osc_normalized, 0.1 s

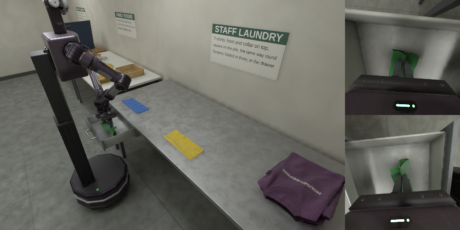R 189 -110 771, 0 -17 -99, -100 -1 0, 3. L 191 104 696, 0 0 -100, 100 1 0, 6. Base. Camera -159 -1478 1693, 49 69 -54, 80 -59 -4

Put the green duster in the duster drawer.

[0.000, 0.000, 0.000, 0.000, 0.000, 0.000, 0.92, 0.001, 0.001, 0.006, 0.000, 0.000, 0.000, 0.73, 0.000, 0.000, 0.000]
